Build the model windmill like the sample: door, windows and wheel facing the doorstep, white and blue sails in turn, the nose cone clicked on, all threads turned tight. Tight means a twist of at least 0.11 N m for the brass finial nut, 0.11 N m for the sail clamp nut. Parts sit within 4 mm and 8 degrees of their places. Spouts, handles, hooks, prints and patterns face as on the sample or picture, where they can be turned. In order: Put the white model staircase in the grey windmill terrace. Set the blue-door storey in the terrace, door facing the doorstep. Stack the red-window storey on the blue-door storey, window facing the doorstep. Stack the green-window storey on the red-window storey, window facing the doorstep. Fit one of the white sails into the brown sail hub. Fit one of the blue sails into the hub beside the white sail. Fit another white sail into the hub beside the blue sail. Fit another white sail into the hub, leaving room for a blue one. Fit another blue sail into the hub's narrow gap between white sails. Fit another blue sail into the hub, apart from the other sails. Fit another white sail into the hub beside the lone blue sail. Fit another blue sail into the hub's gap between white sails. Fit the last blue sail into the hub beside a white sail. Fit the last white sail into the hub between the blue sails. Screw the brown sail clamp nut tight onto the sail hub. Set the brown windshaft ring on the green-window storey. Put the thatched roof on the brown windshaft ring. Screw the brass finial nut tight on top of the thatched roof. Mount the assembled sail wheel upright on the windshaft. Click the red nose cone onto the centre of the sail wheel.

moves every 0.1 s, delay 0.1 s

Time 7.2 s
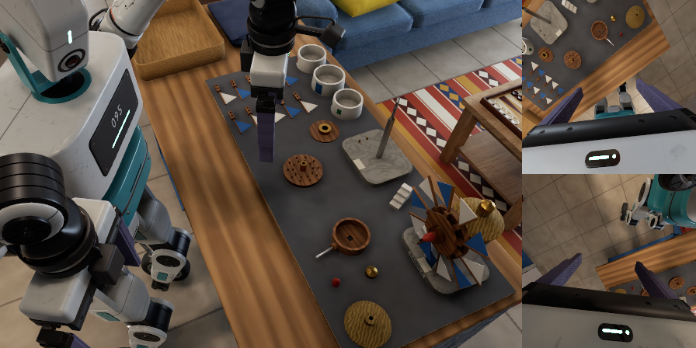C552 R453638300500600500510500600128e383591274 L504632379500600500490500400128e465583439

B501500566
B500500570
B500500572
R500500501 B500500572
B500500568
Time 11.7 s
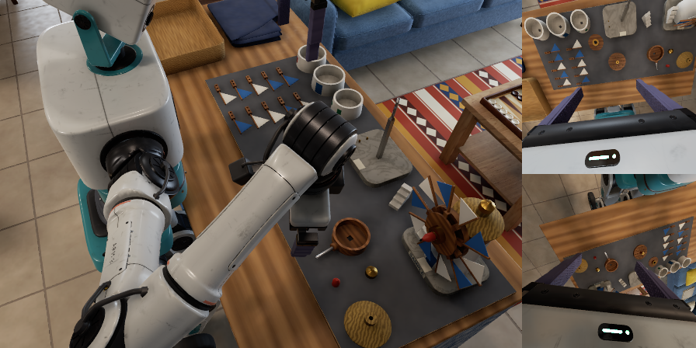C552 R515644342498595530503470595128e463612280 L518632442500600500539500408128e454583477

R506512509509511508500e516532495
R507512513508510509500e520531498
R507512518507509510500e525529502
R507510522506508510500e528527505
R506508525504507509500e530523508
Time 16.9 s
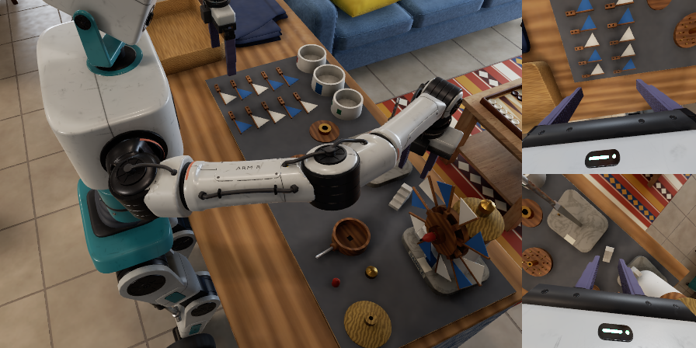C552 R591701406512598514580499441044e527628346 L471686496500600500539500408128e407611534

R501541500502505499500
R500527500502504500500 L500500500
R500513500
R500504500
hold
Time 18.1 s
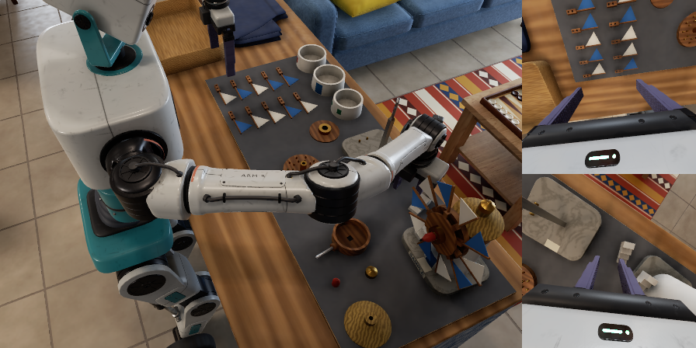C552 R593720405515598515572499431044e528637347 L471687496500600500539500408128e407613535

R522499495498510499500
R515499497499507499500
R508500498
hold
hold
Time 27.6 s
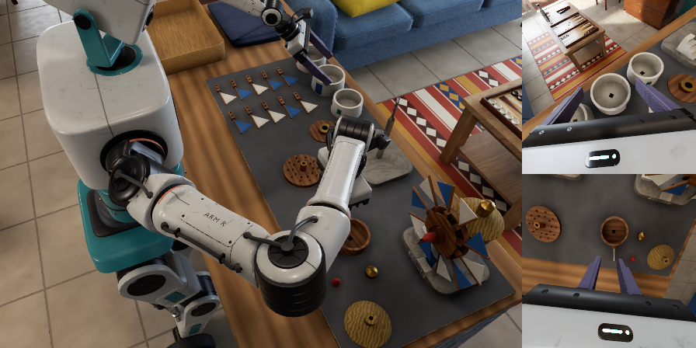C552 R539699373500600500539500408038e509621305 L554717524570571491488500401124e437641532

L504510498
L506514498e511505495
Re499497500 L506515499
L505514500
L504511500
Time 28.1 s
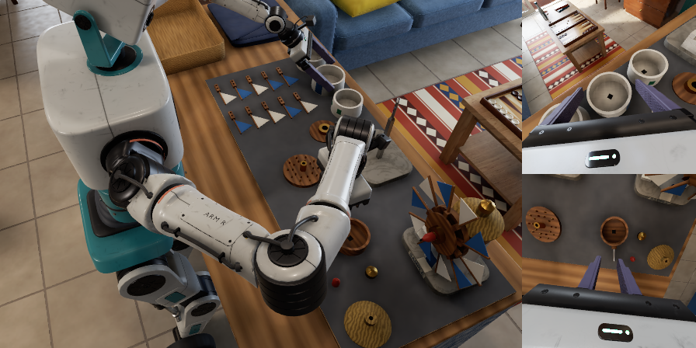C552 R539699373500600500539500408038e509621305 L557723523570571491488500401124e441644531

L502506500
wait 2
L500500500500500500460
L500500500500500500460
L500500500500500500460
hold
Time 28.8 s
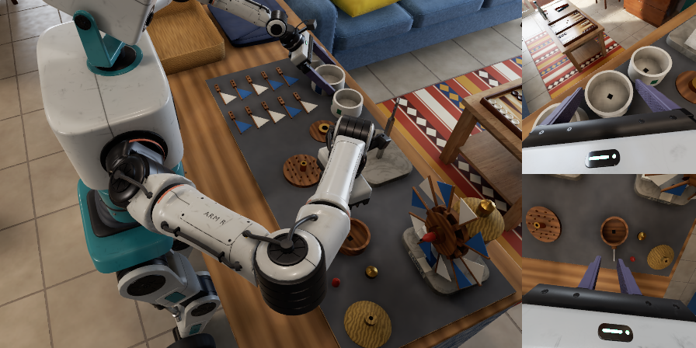C552 R539699373500600500539500408038e509620305 L557726523570571491488500401124e442646530

L500500500500500500460
L500500500500500500490
L500500500500500500490
L500500500500500500490
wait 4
L500492500
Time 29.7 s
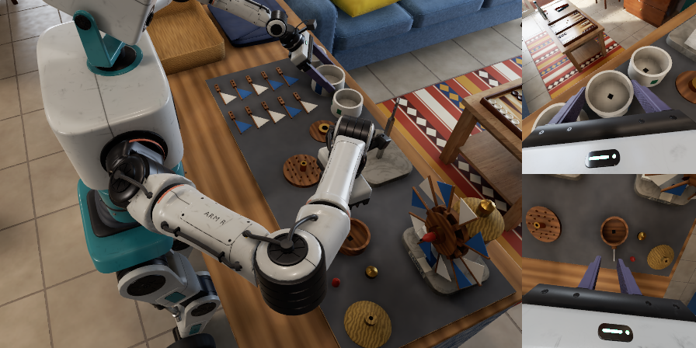C552 R539699373500600500539500408038e509620305 L557726523570571491488500401104e442646530

L500482500
L501468500500501500500
L500458499500502500500
L500451499500502500500e492478504
L500448500500502500500e492477503
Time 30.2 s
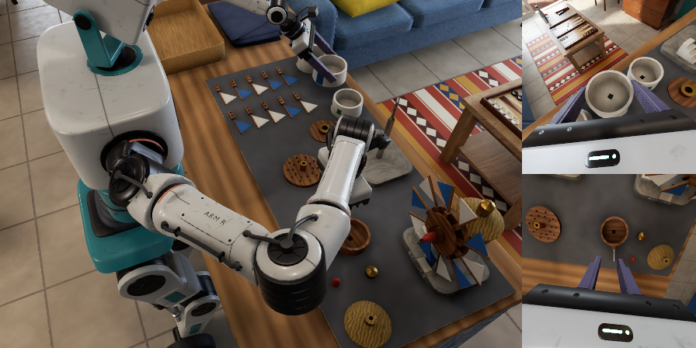C552 R539699373500600500539500408038e509620305 L557713523570571490486500401104e439640531

L500447499500502500500e493479502
L500448500500502500500e495479500
L500448499500503500500
L501448498500503500500
L503448494500502500500
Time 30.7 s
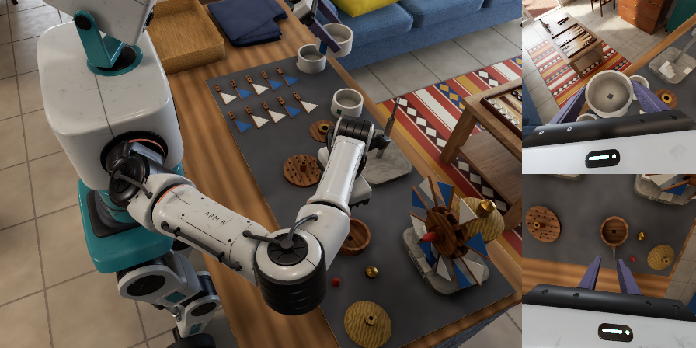C552 R539699373500600500539500408038e509620305 L557684522569571487482500402104e436628532

L505452486500503500500e506481493
L510463473500505499500e511481490
L514476460500506499500e517487488
L517489453500506500500e520493486
L518496450500506500500e522496485
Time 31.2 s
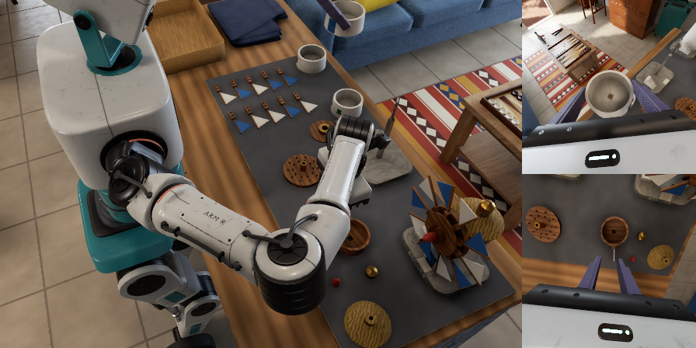C552 R539699373500600500539500408038e509620305 L560662513568571483476500403104e440619527

L518499450500506499500e523496484
L517500450500506499500e523496482
L517501450500506500500e524498479
L518500450499506500500e526500477
L518499450499506500500e525500475
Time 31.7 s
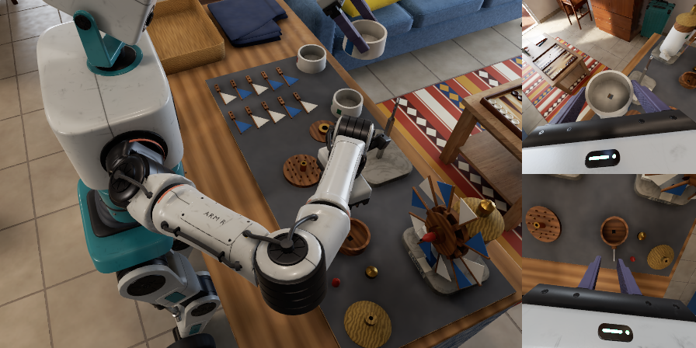C552 R539699373500600500539500408038e509620305 L571661482566571474463500407104e453617517

L517499450500506499500e524501474
L517499450500506499500e524502471
L517500450500506500500e524503467
L517500451500506500500e522505465
L516499456500505499500
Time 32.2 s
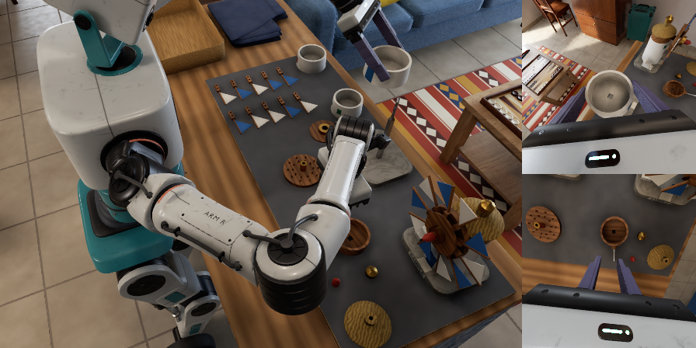C552 R539699373500600500539500408038e509620305 L580661454562571466452500412104e467618500

L511501469500503499500
L506503482500502499500
L503501492
hold
hold
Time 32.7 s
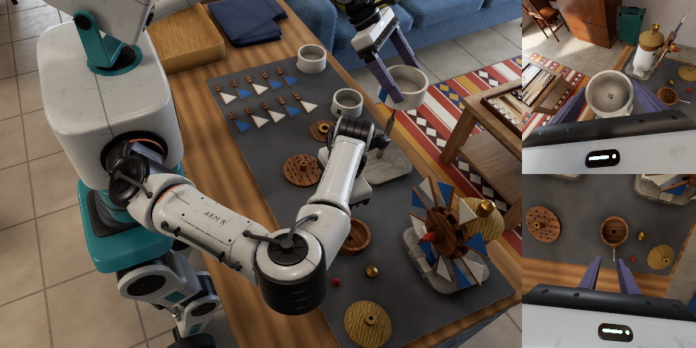C552 R539699373500600500539500408038e509620305 L586662439560571463447500415104e474621488

L499500501
hold
hold
hold
L499504500500500501500
L499510500
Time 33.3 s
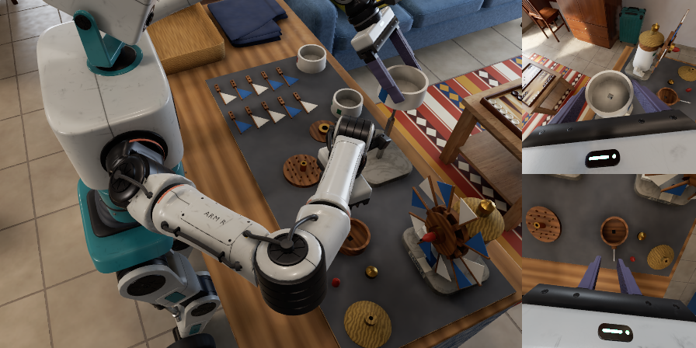C552 R539699373500600500539500408038e509620305 L585662439560570463447500415104e474621489

L499514500
L500516501
L500524500
L499533499e501512504
L500532500e501511503
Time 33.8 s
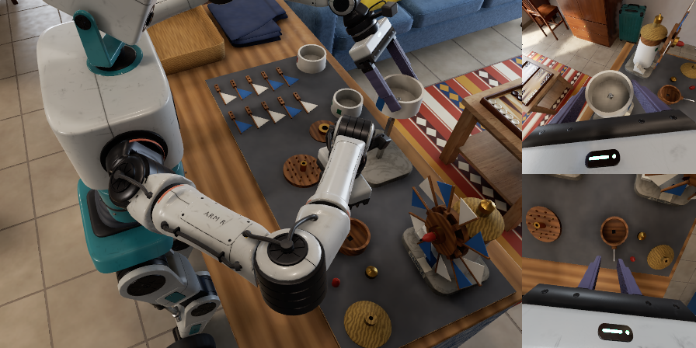C552 R539699373500600500539500408038e509620305 L585671439560571463447500415104e474625490

L500526501
L500520501
L500518500
L500523501
L499531501
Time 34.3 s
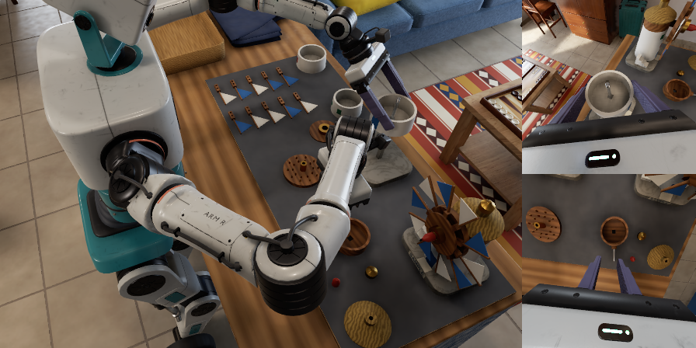C552 R539699373500600500539500408038e509620305 L585685439560571463447500415104e475631491

L500537501
L500541501e502519497
L500542501
L499540500
L499535500
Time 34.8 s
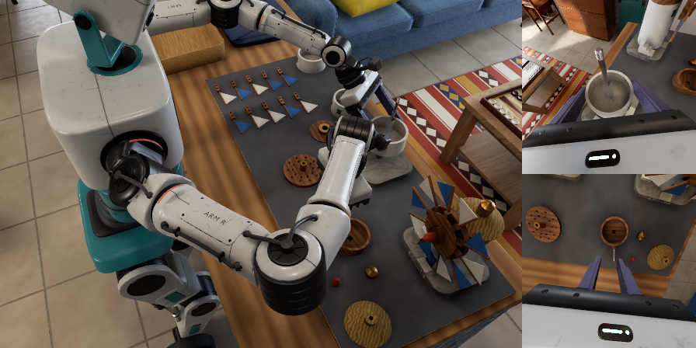C552 R539699373500600500539500408038e509620305 L585706439560571462447499415104e476643490

L500528501
L500520501
L500513501
L500506501
hold
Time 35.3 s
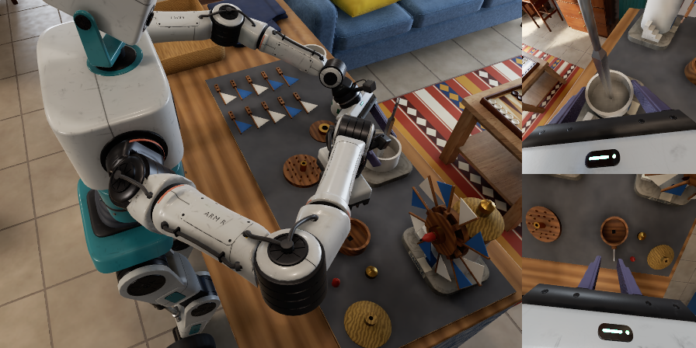C552 R539699373500600500539500408038e509620305 L585720439560571462447499415104e476653487

hold
L500501501500500500520
hold
hold
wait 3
L497496500
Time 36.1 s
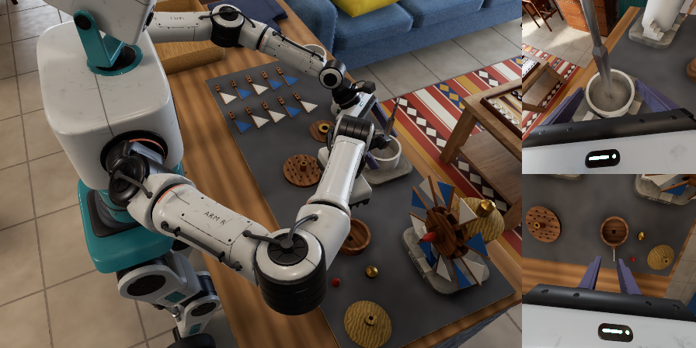C552 R539699373500600500539500408038e509620305 L585721439560571463447500415124e476653487

L493491503
L488486510e496480520
L484482516500498501500e492472525
L482482527500495501496
L482485540501491502500
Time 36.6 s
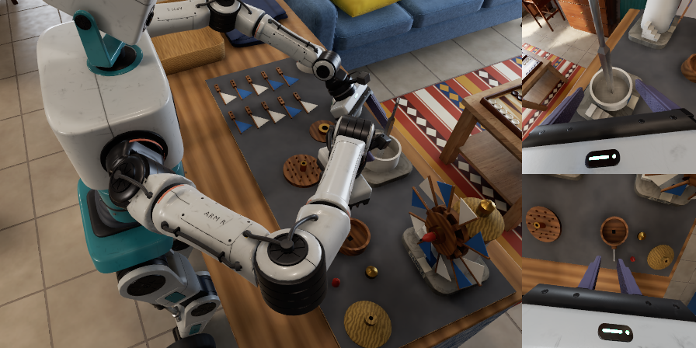C552 R539699373500600500539500408038e509620305 L580715443560571464449500414124e474644496

L482491548500488502500
L482496550500487501500e481474524
L482500551500487501500e479480523
L482500552500487501500e479491524
L482501552500487501500e476500526
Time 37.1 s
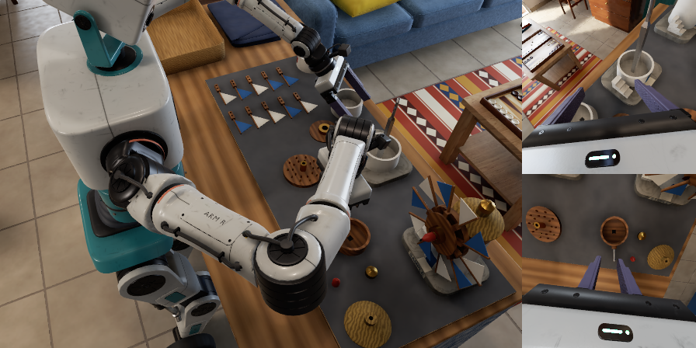C552 R539699373500600500539500408038e509620305 L571711469566572478469500405120e463630511

L482500552500487500500e475503525
L482500552501487500500
L482500552501487500500
L482500552500487500500
L482500552500487501500e479499514
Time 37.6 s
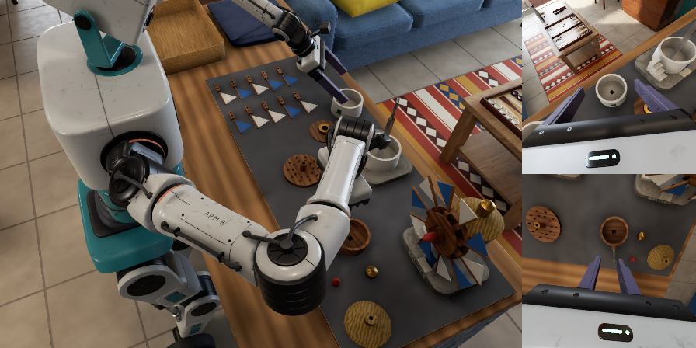C552 R539699373500600500539500408038e509620305 L561711499569572496493500400120e450631524

L481501551500487501500e480498512
L481501551500487500500e479501512
L481502552501487500500e479503511
L481504552501487500500e482504509
L482508550500487499500e483507508
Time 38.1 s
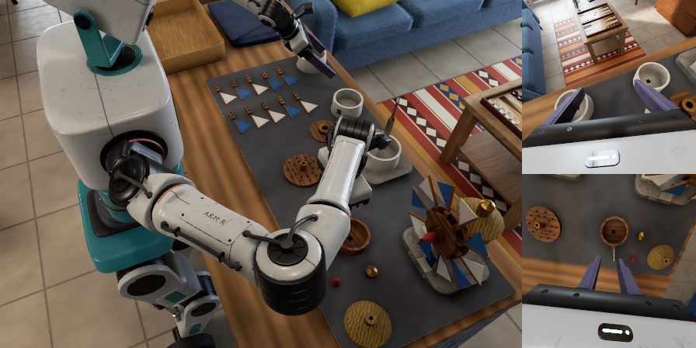C552 R539699373500600500539500408038e509620305 L551711528568572513518500402120e437631532

L482512548500488499500e488508506
L485512540501490499500
L491508527501493499500
L496505514500496499500
L498502505
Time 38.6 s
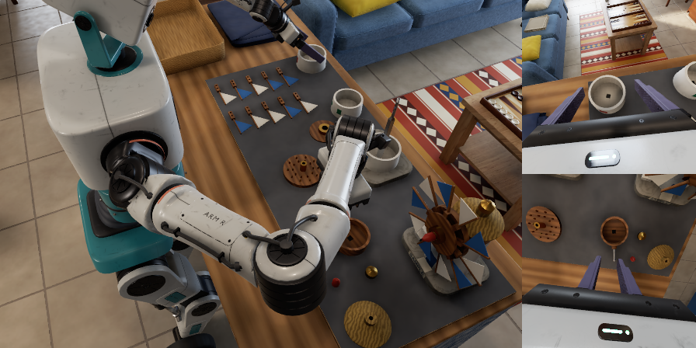C552 R539699373500600500539500408038e509621305 L542716551565571527538500407120e431635535

hold
hold
hold
hold
L503507500501501500500
L505515501501502500500
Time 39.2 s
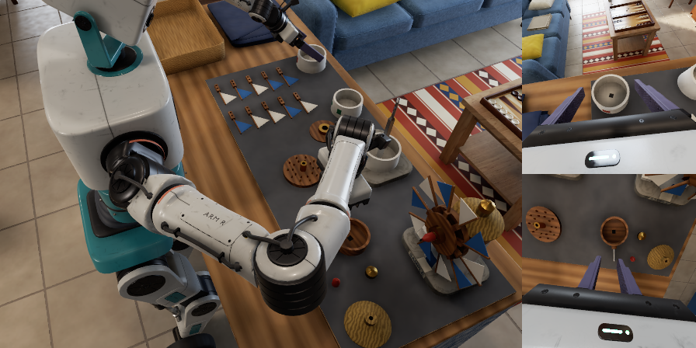C552 R539699373500600500539500408038e509621305 L542717552565571527539500408120e430636535

L505519501500502500500
L505518501500502500500
L504517502
L504514502
L503507501
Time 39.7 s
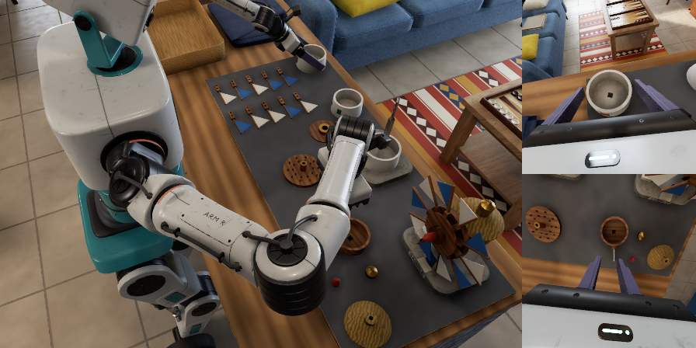C552 R539699373500600500539500408038e509621305 L545727553566571526536501407120e435641533

hold
hold
L499500500500500500460
L500500500500500500460
L500500500500500500460
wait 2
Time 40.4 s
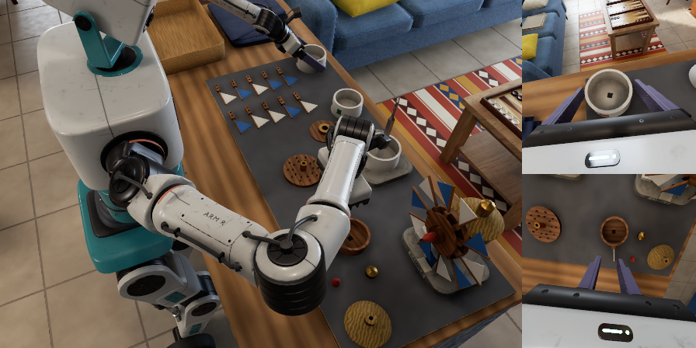C552 R539699373500600500539500408038e509621305 L545728553566571526536500407114e436642533

L500500500500500500460
L500500500500500500490
L500500500500500500490
L500500500500500500490
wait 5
L500495500
L500490500500499500500
L500489501500493500500
L499492502500486500500
